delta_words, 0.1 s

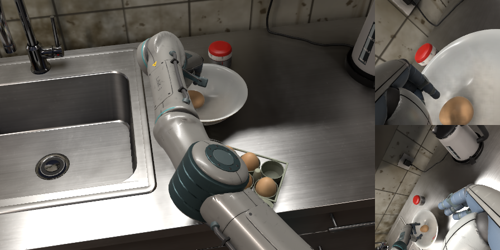R 301 394 582, -91 23 35, 41 64 65, 93, tips 15 -10 122, 21 103 119, 4 105 123, -13 105 119, -28 101 98. L -14 742 824, -3 99 10, -43 7 -90, 25, tips 15 -17 122, 15 -78 123, 7 -36 87, -9 -31 78, -18 -32 70. Camera 802, -2 72 69, 100 3 0

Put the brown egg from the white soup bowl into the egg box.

R left 1 near 1 L right 1 down 16 away 1 tipaway 0 close 1t500500500i500500500m500500499r500500499l500500501
